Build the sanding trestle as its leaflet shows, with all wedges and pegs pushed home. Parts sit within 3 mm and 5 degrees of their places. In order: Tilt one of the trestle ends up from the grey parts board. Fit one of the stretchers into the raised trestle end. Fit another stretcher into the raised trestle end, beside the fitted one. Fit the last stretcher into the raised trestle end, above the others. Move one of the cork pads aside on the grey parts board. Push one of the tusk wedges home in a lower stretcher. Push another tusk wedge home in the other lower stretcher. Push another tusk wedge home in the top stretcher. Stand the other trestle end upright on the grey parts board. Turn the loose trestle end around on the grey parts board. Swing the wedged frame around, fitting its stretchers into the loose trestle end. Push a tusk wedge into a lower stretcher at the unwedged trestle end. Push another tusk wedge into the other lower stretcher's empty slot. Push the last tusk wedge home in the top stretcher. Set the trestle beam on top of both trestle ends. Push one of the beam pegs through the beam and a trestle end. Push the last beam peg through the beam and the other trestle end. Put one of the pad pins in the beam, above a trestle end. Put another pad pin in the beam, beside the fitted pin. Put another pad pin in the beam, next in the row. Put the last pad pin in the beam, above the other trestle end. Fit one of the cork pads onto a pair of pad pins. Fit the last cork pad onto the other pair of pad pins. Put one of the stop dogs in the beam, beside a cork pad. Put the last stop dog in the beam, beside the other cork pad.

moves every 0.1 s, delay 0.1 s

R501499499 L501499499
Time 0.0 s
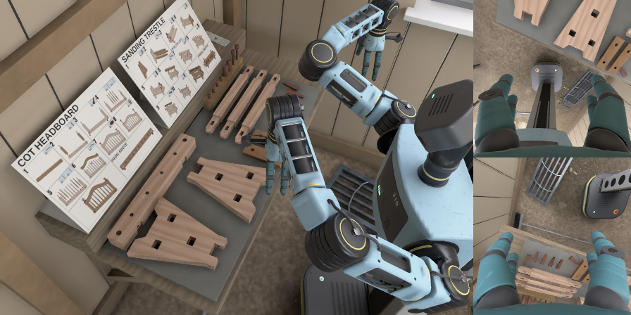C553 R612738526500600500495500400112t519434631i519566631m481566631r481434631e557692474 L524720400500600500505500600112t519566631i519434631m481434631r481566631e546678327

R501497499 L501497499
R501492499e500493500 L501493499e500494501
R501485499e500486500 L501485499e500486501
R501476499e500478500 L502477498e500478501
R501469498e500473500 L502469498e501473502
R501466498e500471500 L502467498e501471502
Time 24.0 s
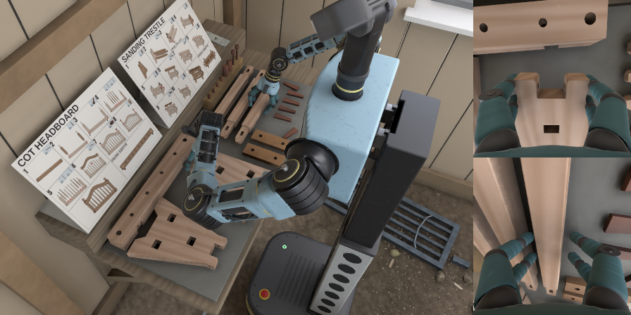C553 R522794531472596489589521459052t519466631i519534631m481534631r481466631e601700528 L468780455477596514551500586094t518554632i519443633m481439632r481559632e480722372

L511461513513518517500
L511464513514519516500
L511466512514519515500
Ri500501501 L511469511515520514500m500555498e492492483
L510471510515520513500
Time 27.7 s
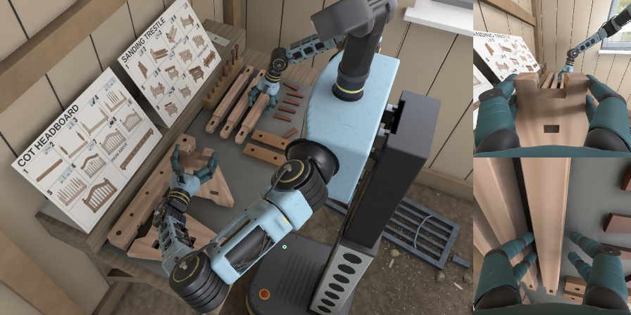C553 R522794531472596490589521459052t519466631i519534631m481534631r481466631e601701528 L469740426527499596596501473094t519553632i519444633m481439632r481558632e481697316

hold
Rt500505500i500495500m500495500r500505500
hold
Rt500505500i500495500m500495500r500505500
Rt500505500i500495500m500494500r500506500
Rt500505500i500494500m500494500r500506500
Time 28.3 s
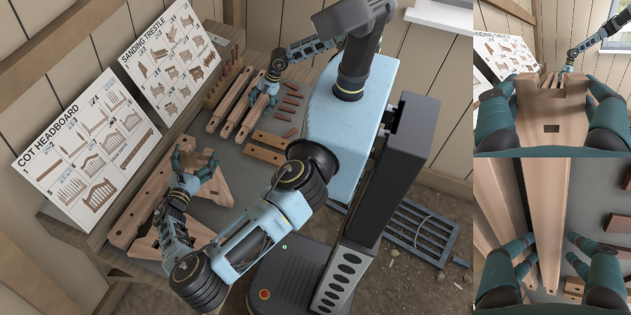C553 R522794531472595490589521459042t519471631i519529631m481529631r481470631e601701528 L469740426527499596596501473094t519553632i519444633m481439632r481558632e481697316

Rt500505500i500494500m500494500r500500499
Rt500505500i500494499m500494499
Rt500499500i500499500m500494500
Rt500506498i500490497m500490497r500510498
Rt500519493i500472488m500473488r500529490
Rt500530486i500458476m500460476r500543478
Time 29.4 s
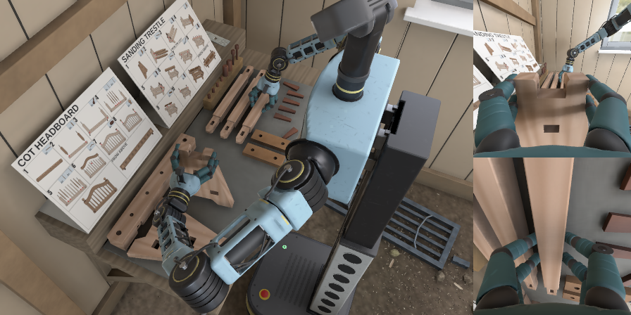C553 R522792531472595490588521459030t519477630i519523631m481521631r481475630e602697528 L469740426527499596596501473094t519553632i519444633m481439632r481558632e481697316

R493451485500499500500
R485461469500497500500
R478475454500495500500
R472488444500493500500
R469494440500493500500
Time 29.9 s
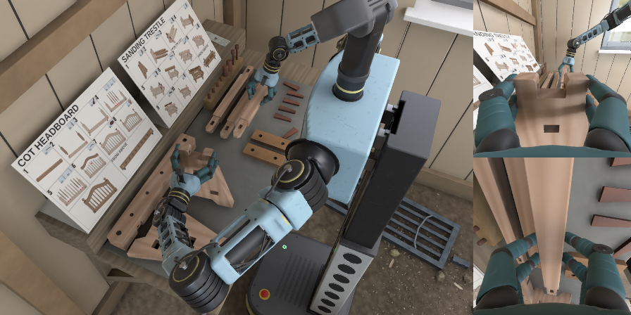C553 R518778524472596489589521461030t519477630i519523631m481521631r481475630e602691530 L469740426527499596596501473094t519553632i519444633m481439632r481558632e481697316

R468498438500493500500
R468498437500493501500
R468498436500493501500
R468499437500493501500
R471504439
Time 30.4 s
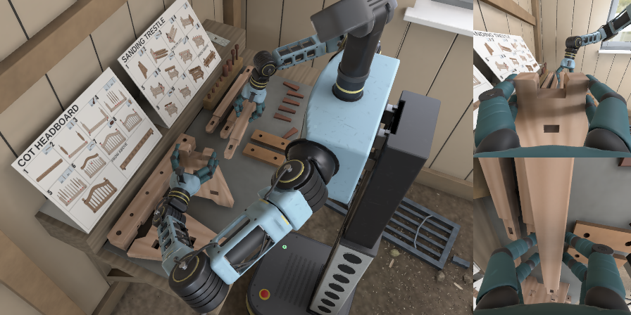C553 R506777500474596487593521469030t519477630i519523631m481521631r481475630e593710526 L469740426527499596596501473094t519553632i519444633m481439632r481558632e481697316

R476509445500496501500
R485509461
R493505477
hold
hold
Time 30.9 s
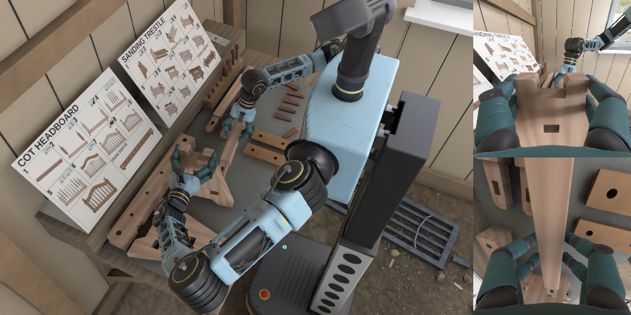C553 R498780481474596486594522474030t519477630i519523631m481521631r481475630e582723518 L469740426527499596596501473094t519553632i519444633m481439632r481558632e481697316

hold
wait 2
R500500501
R501500502
R501500503
R501500502
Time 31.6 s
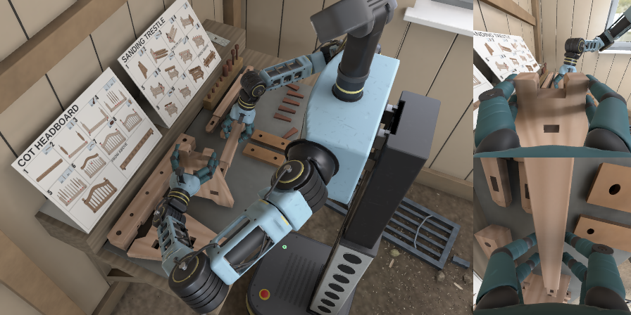C553 R497780481474595486594522474030t519477630i519523631m481521631r481475630e582723518 L469740426527499596596501473094t519553632i519444633m481439632r481558632e481697316

hold
hold
hold
R499499495500500498500
R498499490500500497500
R496500485500500497500
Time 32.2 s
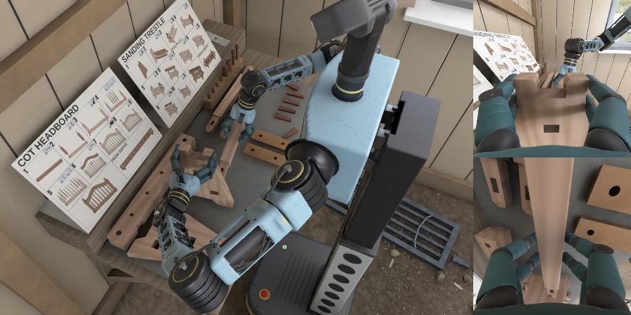C553 R497780481474596486594522474030t519477630i519523631m481521631r481475630e582723518 L469740426527499596596501473094t519553632i519444633m481439632r481558632e481697316

R496500482
R495500481
R495499481
R495499481
R496499482
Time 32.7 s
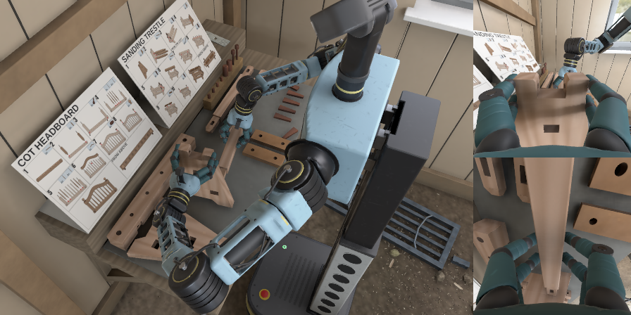C553 R495780474477596486595519474030t519477630i519523631m481521631r481475630e577727515 L469740426527499596596501473094t519553632i519444633m481439632r481558632e481697316

R496499485
R498499490
hold
hold
Rt500530487r500544475
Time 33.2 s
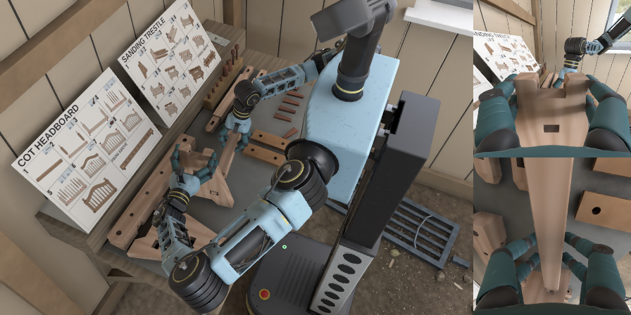C553 R494780470477596486595518474030t519477630i519523631m481521631r481475630e575728513 L469740426527499596596501473094t519553632i519444633m481439632r481558632e481697316

hold
R500499496
R498499490
R495499481501500501500
R493498472
R492498469
R492498471
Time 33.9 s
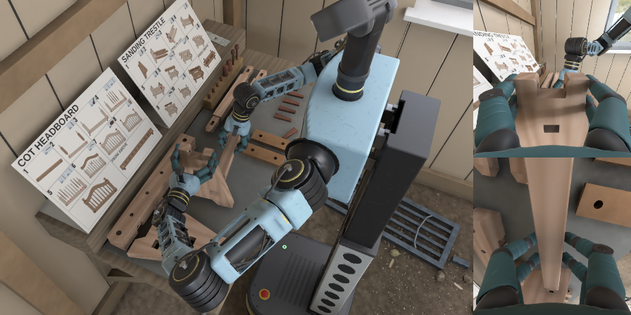C553 R493781466477596486595518474030t519477630i519523631m481521631r481475630e572730511 L469740426527500596596501473094t519553632i519444633m481439632r481558632e481697316

R493498474
R494497478
hold
R496494486t499530485r500544474
hold
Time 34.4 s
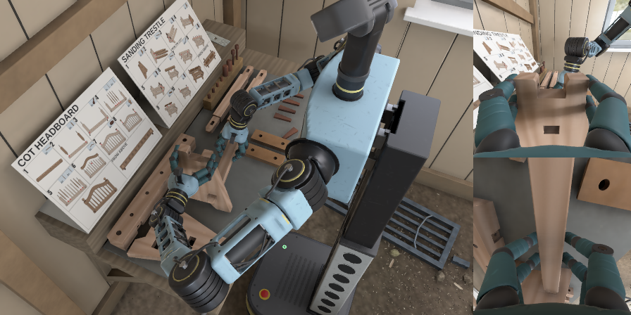C553 R492782461478597487595518474030t520477630i519523631m481521631r481475630e569732507 L468740425529502596596501471094t519553632i519444633m481439632r481559632e481696316

hold
R498495492499500503500
R500497494499501503500
R502499497
R503500499500502503500
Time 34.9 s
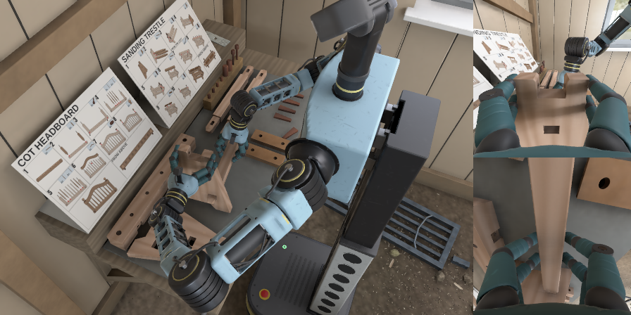C553 R492782461478597487595518473030t519477630i519523631m481521631r481475630e570732508 L468740425530502595595501470094t519553632i519444633m481439632r481559632e480696316

R502500500
R501500499500501502500
hold
hold
hold
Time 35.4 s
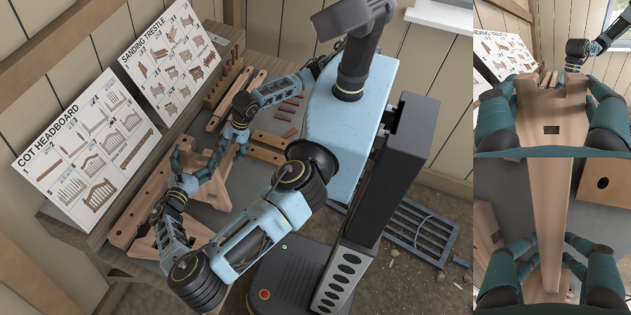C553 R493783461477596486594518471030t519477630i519523631m481521631r481475630e571732508 L469740426530502595595501470094t519553632i519444633m481439632r481559632e480696316

hold
R498499492
R497499486501500503500
R495498481
R494498479
R495497482
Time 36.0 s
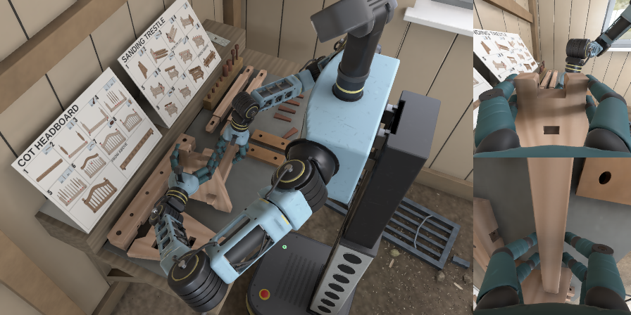C553 R492783458476596486594519471030t519477630i519523631m481521631r481475630e570733506 L469740426530502595596501470094t519553632i519444633m481439632r481559632e480696316

hold
hold
R499498495
hold
hold
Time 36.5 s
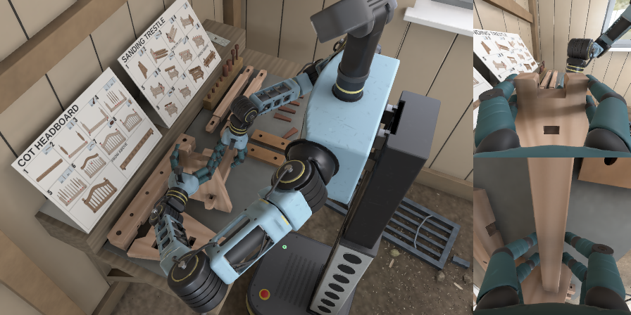C553 R491783455476596486594519471030t519477630i519523631m481521631r481475630e568734505 L469740426530502596596501470094t519553632i519444633m481439632r481559632e480696316

R500499498t500523490i500464481m500465481r500535483
Rt500508498i500486496m500487496r500513497
Rt500499500i500501500m500501500r500499500
Rt500497500i500503500m500503500r500497500
R500499498t500496500i500505500m500505500r500496500
Rt500491500i500510500m500512500r500491500
Ri500508500m500510500
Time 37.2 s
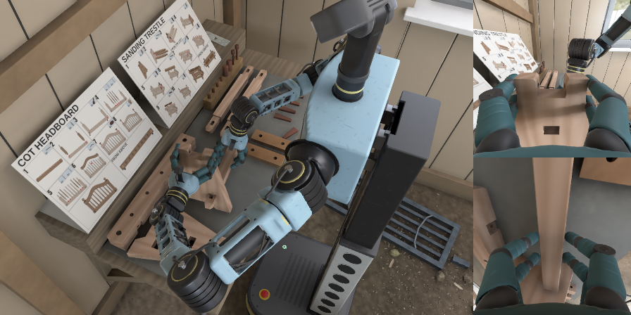C553 R491782454475596486594521471039t519473631i519528631m481526631r481471631e568734504 L469740426529502596596501470094t518553632i519444633m481439632r481558632e480696316

Rt499495500i500505500m500507500r500496500
Rm500502500
hold
R501496501
R501478502
R502459507500501500500
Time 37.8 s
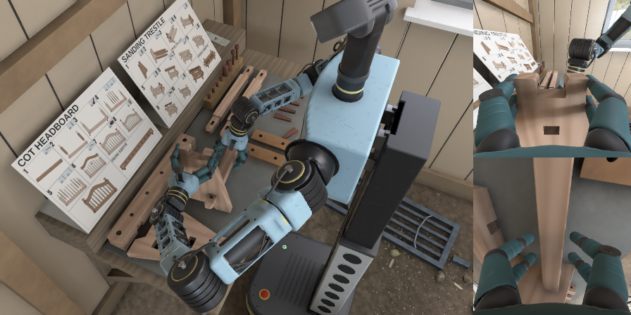C553 R491782454475596486594521472051t518466631i519534631m481534631r481465631e568734504 L469740426529502596596501471094t518553632i519444633m481439632r481558632e480696316

R505456523
R509465541500502499500
R513481558500503499500
R515493567499503500500
R516500572500504500500
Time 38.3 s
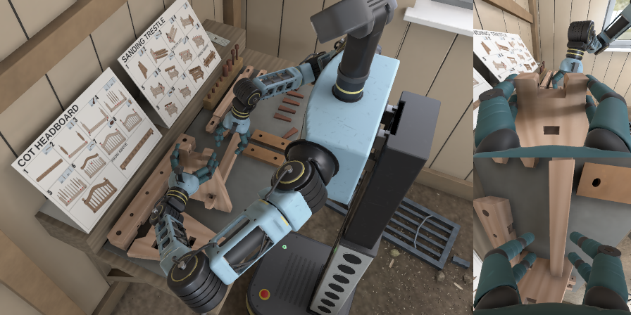C553 R493769467474596487593521469052t518466631i519534631m481534631r481465631e574727514 L469740426529502596596501471094t518553632i519444633m481439632r481558632e480696316

R516503572
R515504573500504500500
R515504573500504500500
R515504573
R516504573501504500500
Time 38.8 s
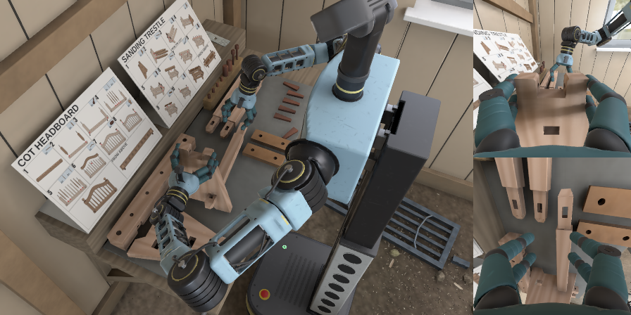C553 R499770492474596487591520465052t518466631i519534631m481534631r481465631e586717522 L469740426529502596596501471094t518553632i519444633m481439632r481558632e480696316

R516504573
R516504573501504500500
R515504572500504501500
R515506570500504501500
R513515560
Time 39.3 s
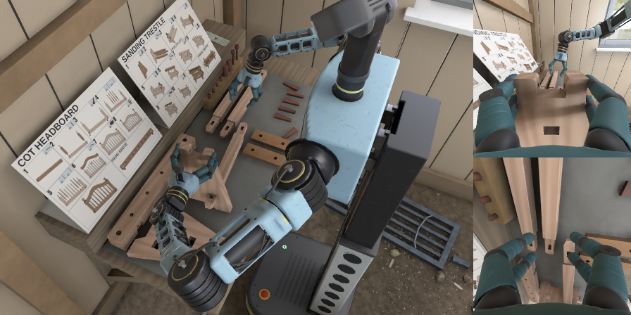C553 R504772520473596489590521461052t518466631i519534631m481534631r481465631e594706527 L469740426529502596596501471094t518553632i519444633m481439632r481558632e480696316

R510524548501503500500
R507522530
R504515515
hold
R501502501501500500500
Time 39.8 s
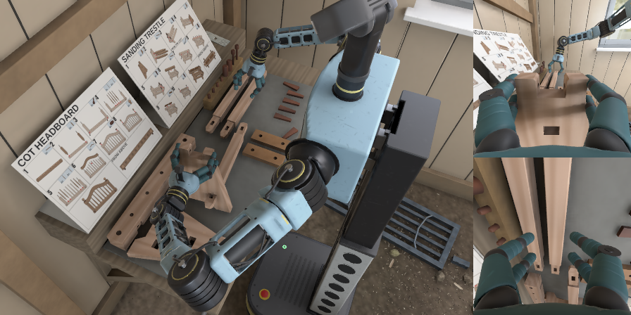C553 R508779538472595489588521458052t518466631i519534631m481534631r481465631e595705527 L469740426529502596596501471094t518553632i519444633m481439632r481558632e480696316

hold
hold
R500510499
R500521499
R500529499
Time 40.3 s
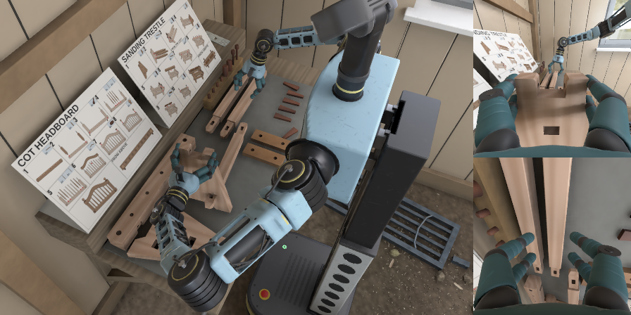C553 R508781538472596490588521458052t518466631i519534631m481534631r481465631e595706527 L469740426529502596596501471094t518553632i519444633m481439632r481558632e480696316

R500531499
R500530499
R500528499501499500500
R500520499
hold
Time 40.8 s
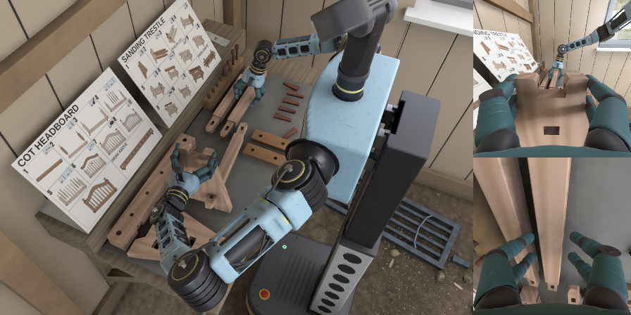C553 R508792538472596490589521459052t518466631i519534631m481534631r481465631e592712525 L469740426529502596596501471094t518553632i519444633m481439632r481558632e480696316

hold
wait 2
R500500500
Rt500505500i500495500m500495500r500505500
hold
Ri500495500m500495500
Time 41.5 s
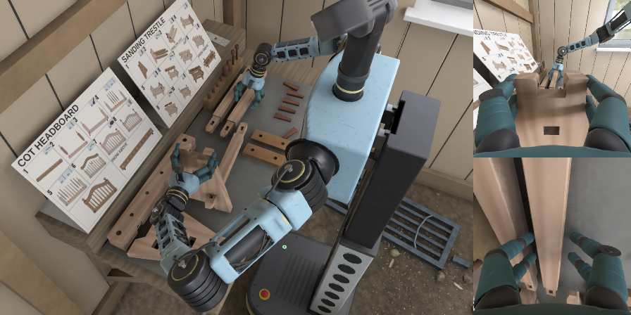C553 R508794538473596490589521459050t518467631i519533631m481533631r481466631e591713524 L469740426529502596596501471094t518553632i519444633m481439632r481558632e480696316

Rt500504500i500495500m500495500r500505500
Rt500504500i500495500m500495500
Rt500504500i500495500m500495500r500501500
Rt500504500i500495500m500495500r500499500
Rt500499500i500495500m500495500
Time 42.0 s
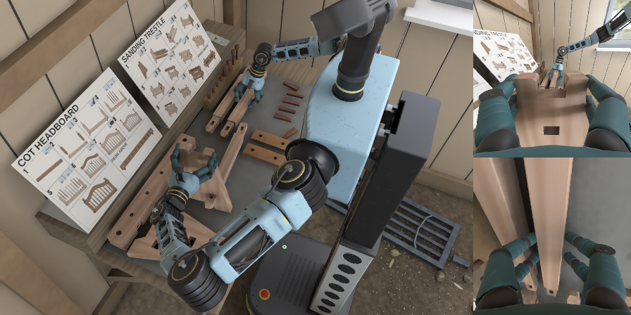C553 R508794538473596490589521459036t518474631i519526631m481526631r481472631e591713524 L469740426529502596596501471094t518553632i519444633m481439632r481558632e480696316

Ri500500499m500495500
Rt500501500i500498499m500499499r500501500
Rt500515496i500480493m500482493r500520495
Rt500526490i500463483m500466483r500537485
R500497500t500532485i500455472m500456472r500546475
R500482500r500543476
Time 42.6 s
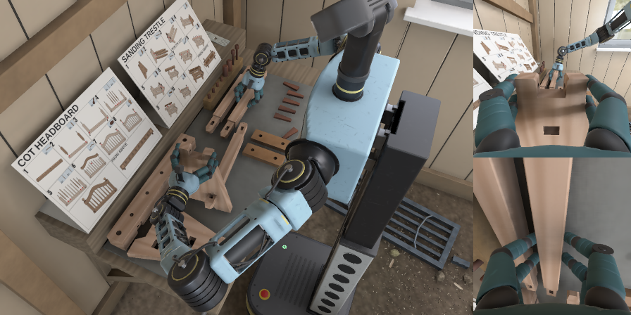C553 R508794538473596490589521459031t518476630i519523631m481521631r481474630e591713524 L469740426529502596596501471094t518553632i519444633m481439632r481558632e480696316

R500464500
R501449499
R500443497
R493450486499499500500
R483462473499498500500
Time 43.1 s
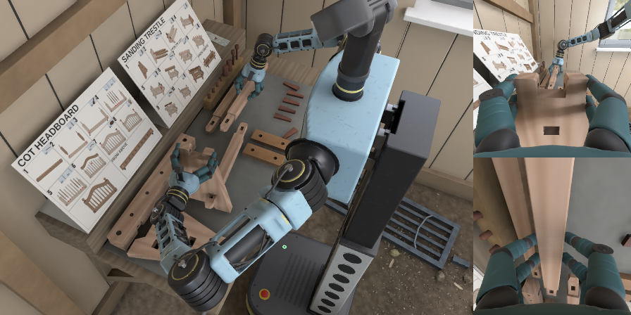C553 R508780538472596491589522459030t518477630i519523631m481521631r481475630e595705528 L469740426529502596596501471094t518553632i519444633m481439632r481558632e480696316

R473480459498497500500
R467495449498496500500
R463504443498495501500
R461509439498494501500
R460510438498494501500
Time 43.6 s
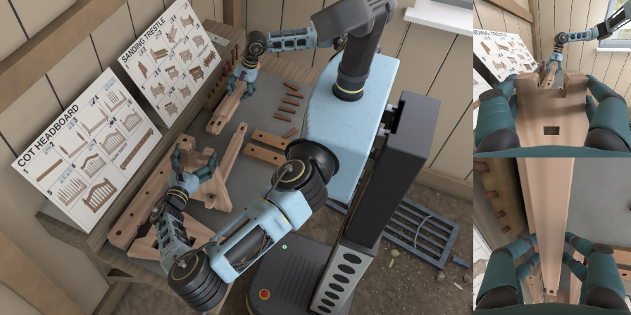C553 R497774521473595487590521463030t518477630i519523631m481521631r481475630e586713525 L469740426529502596596501471094t518553632i519444633m481439632r481558632e480696316

R460511438498495502500
R460511438499495502500
R461511438499495502500
R466514440499496501500
R471515445499497501500
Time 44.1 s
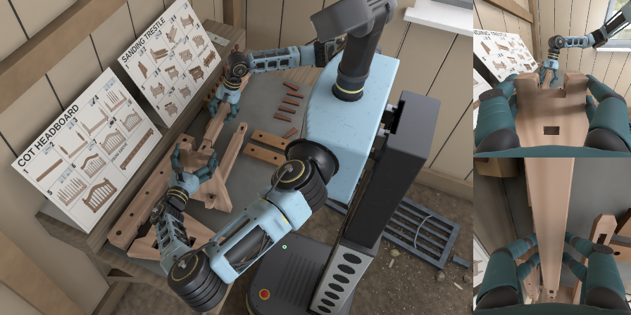C553 R481779497473595484593521469030t518477630i519523631m481521631r481475630e570724517 L469740426529502596596501471094t518553632i519444633m481439632r481558632e480696316

R481512460
hold
hold
hold
hold
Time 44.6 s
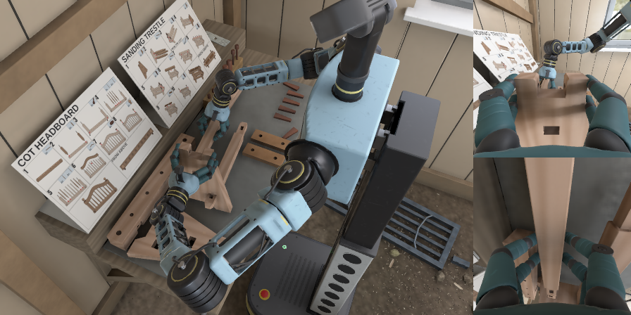C553 R475783485473595483593521471030t518477630i519523631m481521631r481475630e565727512 L469740426529502596596501471094t518553632i519444633m481439632r481558632e480696316

R501500500
R500500499
R498502496498499500500
R496504491497499499500
R495504487
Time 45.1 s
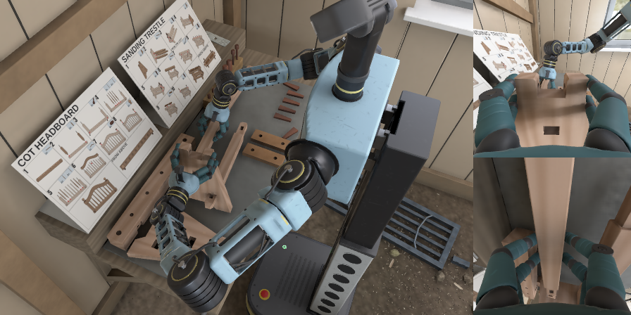C553 R474784484473594481593521471030t518477630i519523631m481521631r481475630e564727511 L469740426529502596596501471094t518553632i519444633m481439632r481558632e480696316

R494502483
R494500481499500500500
R494499481
R495498480
R495499481
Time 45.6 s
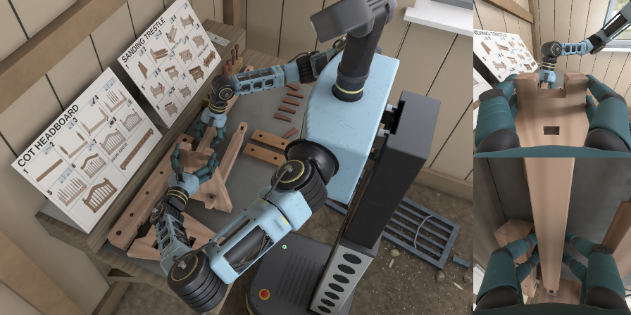C553 R472784478474594480593520470030t518477630i519523631m481521631r481475630e561728509 L469740426529502596596501471094t518553632i519444633m481439632r481558632e480696316

R496499482
hold
R497499491
Rr500543475 L501508500502500499500
hold
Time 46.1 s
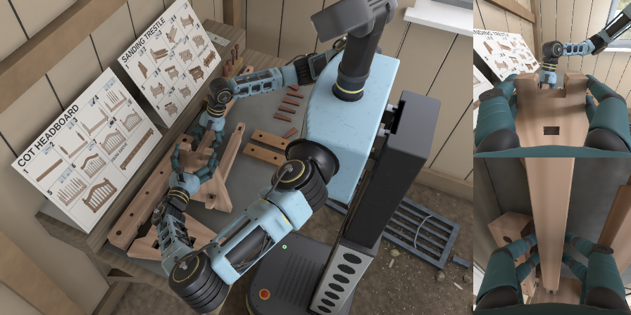C553 R471784474474594480594519470030t518477630i519523631m481521630r481475630e559729507 L469740426527502596596501473094t518553632i519444633m481439632r481558632e481696316

hold
R497501499500498502500
R495502501499496502500
R494502501
hold
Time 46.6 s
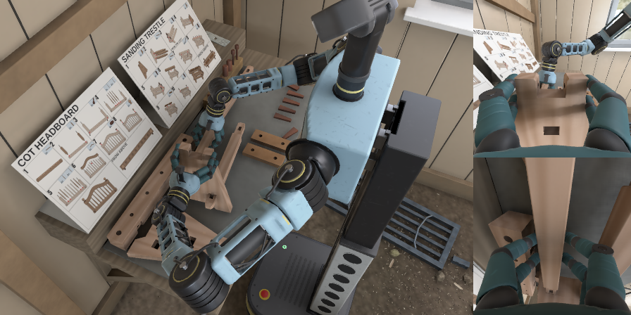C553 R471784475475594478594519472030t518477630i519523631m481521630r481475630e558729507 L469740426527502596596501473094t518553632i519444633m481439632r481558632e481696316

hold
hold
hold
R500502500
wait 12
R499500499 L500508499503500499500
R499499499501499501500 L500508497504500498500
R499497498503499501500 L499508495505500498500
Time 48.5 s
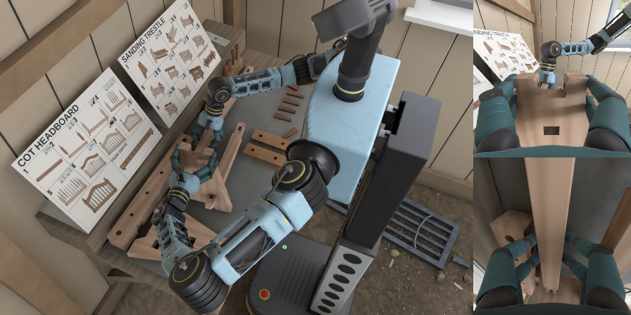C553 R470784475475594478594519473030t518477630i519523631m481521630r481475630e558729507 L469740426527502596596501473094t518553632i519444633m481439632r481558632e480696316

R499494497504499500500 L499508494505500498500
R500492497504500500500 L499508493505500498500
R500491496504500500500 L498509492506500498500
R500492497504500500500 L499509493506500498500
R500493497504499500500 L499508494505500498500
